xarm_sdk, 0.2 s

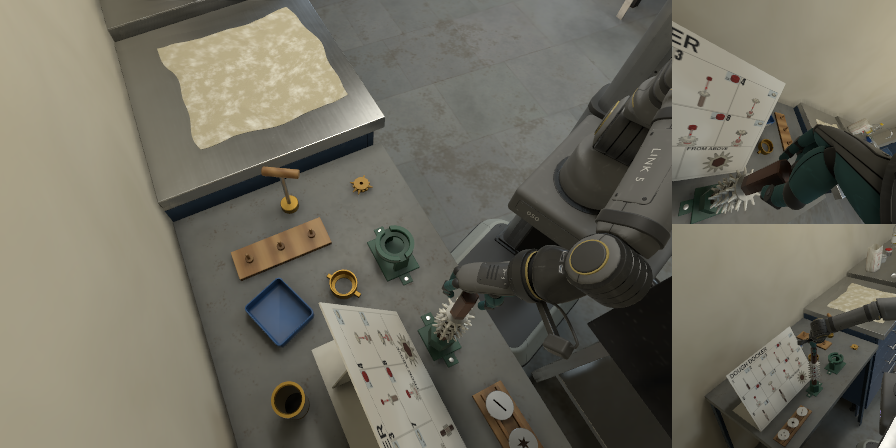R 485 -22 264, -1 0 -100, 37 -93 0, 22, tips 13 15 105, 13 63 106, 5 36 62. Camera 741 7 888, -29 -37 -88, -72 70 -5
arm.set_servo_cartesian([485.1, -22.0, 264.0, -179.7, 0.4, 21.9])
arm.set_gripper_position(233)
arm.move_thumb(12.6, 15.1, 104.6)
arm.move_index(12.7, 63.2, 105.7)
arm.move_middle(5.3, 36.4, 62.3)

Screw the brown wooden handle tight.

arm.set_servo_cartesian([484.6, -21.4, 264.9, -179.8, 0.4, 56.4])
arm.set_gripper_position(238)
arm.move_thumb(12.4, 15.2, 104.6)
arm.move_index(12.7, 63.0, 105.7)
arm.move_middle(5.3, 37.0, 61.9)
